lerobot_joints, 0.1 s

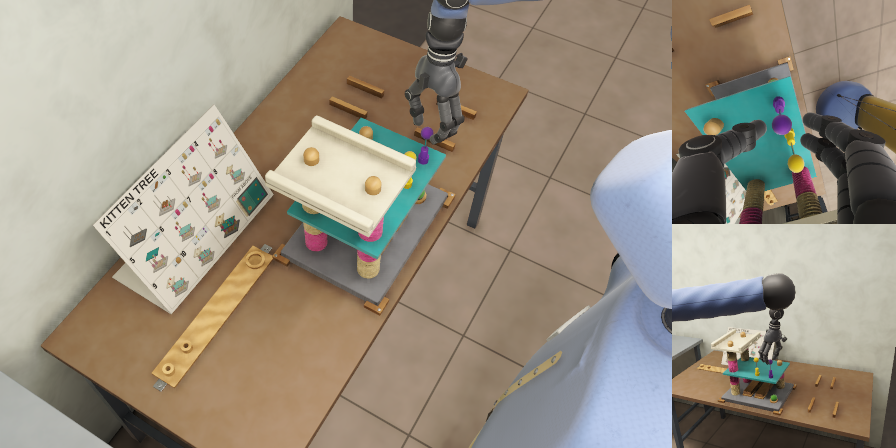R joints 110 66 -120 107 -74 13 -39, 664 -474 312, -7 15 -99, -98 19 10, 46, tips 0 -35 176, 15 34 178, -15 34 178. Torso joints 793. Base. Camera 112 474 1501, 37 -42 -83, -76 -65 -1
{"j1.pos": 109.7, "j2.pos": 65.6, "j3.pos": -119.9, "j4.pos": 106.5, "j5.pos": -73.8, "j6.pos": 13.3, "j7.pos": -39.1, "grip.pos": 30, "thumb_x.pos": 0.0, "thumb_y.pos": -34.8, "thumb_z.pos": 176.3, "index_x.pos": 15.2, "index_y.pos": 33.9, "index_z.pos": 178.2, "middle_x.pos": -15.2, "middle_y.pos": 33.9, "middle_z.pos": 178.0, "t1.pos": 792.9, "forward.pos": 0.0, "left.pos": 0.0, "turn_left.pos": 0.0}

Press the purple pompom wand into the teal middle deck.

{"j1.pos": 113.1, "j2.pos": 68.0, "j3.pos": -119.1, "j4.pos": 108.8, "j5.pos": -77.8, "j6.pos": 14.0, "j7.pos": -39.4, "grip.pos": 30, "thumb_x.pos": 0.0, "thumb_y.pos": -35.1, "thumb_z.pos": 176.3, "index_x.pos": 15.2, "index_y.pos": 34.0, "index_z.pos": 178.2, "middle_x.pos": -15.2, "middle_y.pos": 34.6, "middle_z.pos": 177.9, "t1.pos": 792.4, "forward.pos": 0.1, "left.pos": 0.0, "turn_left.pos": 0.0}
